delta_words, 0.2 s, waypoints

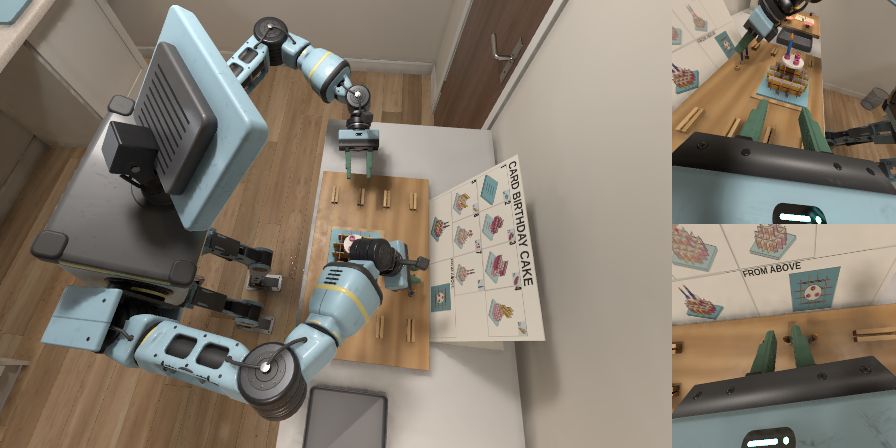R 184 819 225, 61 79 0, 1 0 -100, 22. L 43 759 496, -1 38 -93, -100 0 1, 44. Base. Camera 898, -2 91 41, 100 3 0

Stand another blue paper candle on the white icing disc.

R down 16 L right 0
